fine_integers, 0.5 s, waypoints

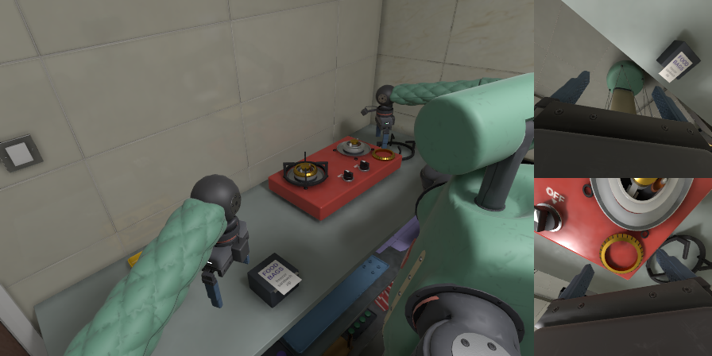R 306 -899 164, 0 0 -100, 35 -94 0, 110. L 486 145 319, 0 0 -100, 0 -100 0, 110. Base. Camera 193 521 863, 38 -75 -54, -91 -40 -7
30598,-89937,16434,30894,5512,-79,10970,48581,14548,31898,-31393,-14,34,11000,0,0,0

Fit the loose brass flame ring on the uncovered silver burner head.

28765,-89744,13649,30934,5304,-90,10969,48556,14478,31915,-31400,-10,19,11000,-6,-65,-1
